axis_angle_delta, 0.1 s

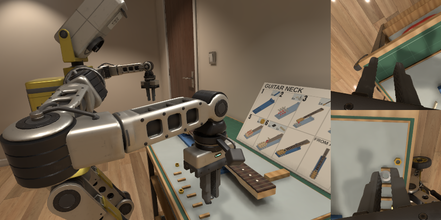R 268 -491 97, -1 -1 -100, -99 -12 1, 15. L 438 346 164, 0 1 -100, 60 -80 0, 25. Base. Camera 39 -797 402, 38 89 -26, 91 -41 -8

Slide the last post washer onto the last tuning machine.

right position: 2.4 4.6 0.6; rotation: 0.81 -0.12 0.57 0.5; gripper: 0.0
left position: 0.0 0.0 0.0
base: 0.0 0.0 0.0
